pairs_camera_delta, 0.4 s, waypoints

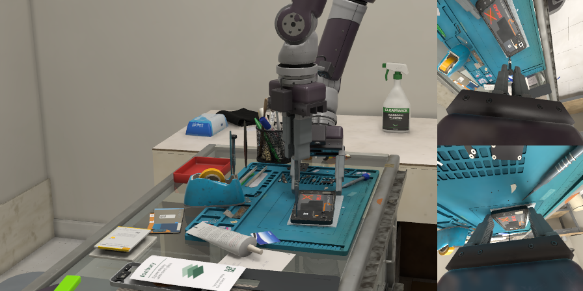R 192 82 1429, -9 93 -36, 98 2 -19, 74. L 137 10 1269, 3 96 26, 61 19 -77, 14. Base. Camera 486, -3 -96 -26

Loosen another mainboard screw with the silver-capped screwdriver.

R: position x=+0 y=+0 z=+0 rotation rx=+0.0 ry=+0.1 rz=+0.1 grip=-6 | L: position x=+4 y=-3 z=-1 rotation rx=+0.0 ry=+0.1 rz=+0.0 grip=-14 | base forward=+0 left=+0 turn_left=+0.0
